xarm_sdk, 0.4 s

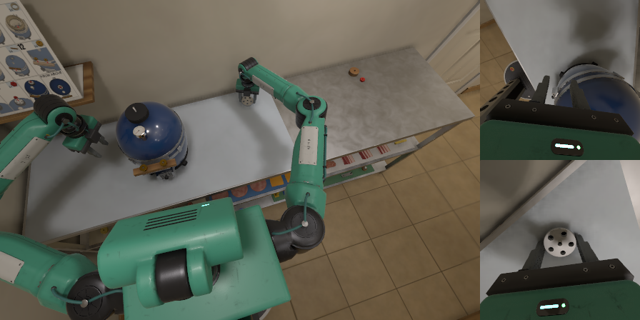R 766 -331 13, 0 0 -100, -42 -91 0, 61. L 528 284 251, -1 1 -100, 88 -47 -1, 40. Base. Camera 44 -85 940, 40 -11 -91, -28 -96 -1
right.set_servo_cartesian([766.0, -331.4, 13.0, -180.0, 0.1, -24.8])
right.set_gripper_position(469)
left.set_servo_cartesian([527.8, 283.9, 250.9, -179.5, -0.3, 61.6])
left.set_gripper_position(311)
base.move(0.0, 0.0, 0.0)

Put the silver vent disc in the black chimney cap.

right.set_servo_cartesian([744.7, -305.9, 65.4, -180.0, -0.1, -22.1])
right.set_gripper_position(395)
left.set_servo_cartesian([527.7, 283.9, 250.9, -179.5, -0.3, 61.6])
base.move(0.2, 0.1, 0.0)
